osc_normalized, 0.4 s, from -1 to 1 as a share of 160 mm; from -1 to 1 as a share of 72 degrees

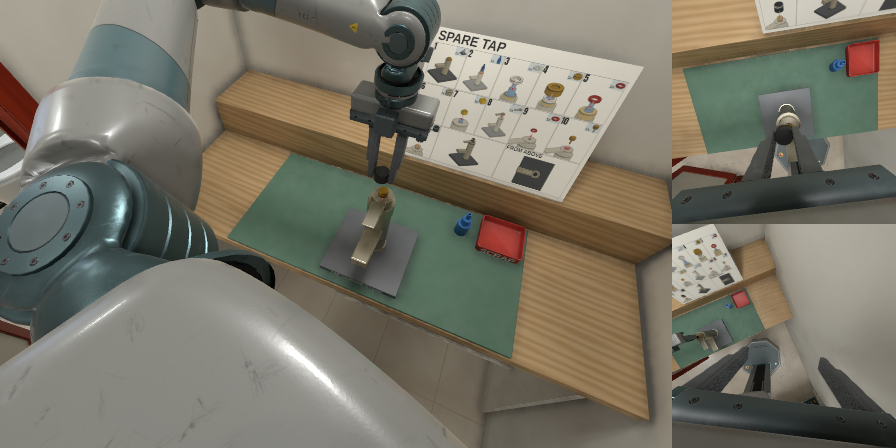R 463 -183 776, 4 -13 -99, -22 -97 12, 128. L 472 280 276, 0 0 -100, 33 -94 0, 31. Base. Head 44 56. Camera 107 50 719, 40 39 -83, 70 -72 0

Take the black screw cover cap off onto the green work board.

[-0.002, 0.008, 0.001, 0.000, 0.000, 0.000, -1.00, -0.029, 0.508, -0.225, 0.000, 0.000, 0.000, 0.64, 0.000, 0.000, 0.000, 0.000, 0.000]
